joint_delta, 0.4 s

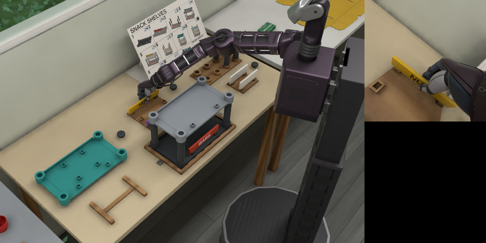R joints 80 7 -119 47 -117 40 -93, 678 -41 37, 5 16 -99, 96 -30 0, 6, tips 12 30 105, 18 48 106, 3 47 106, -10 46 103, -23 46 92. Torso joints 685. Base. Camera 29 1295 1405, 23 -66 -71, -94 -34 1

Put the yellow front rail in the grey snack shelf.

R510507500517499507505494t501513495i500494498m500497498r500498499l500498500 B500500500
